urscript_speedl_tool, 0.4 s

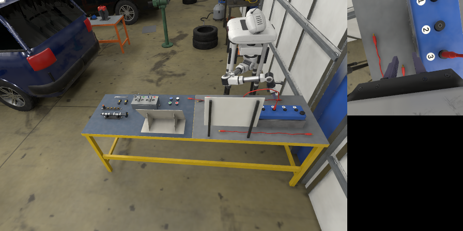R 808 1151 1356, 41 91 -5, -13 1 -99, 38. Base. Camera 1356, -7 69 72, 100 10 0

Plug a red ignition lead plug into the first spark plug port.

speedl(in_tool([0.000, 0.000, 0.001, 0.00, 0.00, 0.00]), a=5)
rq_move(168)
set_base([-0.002, 0.017, 0.000])
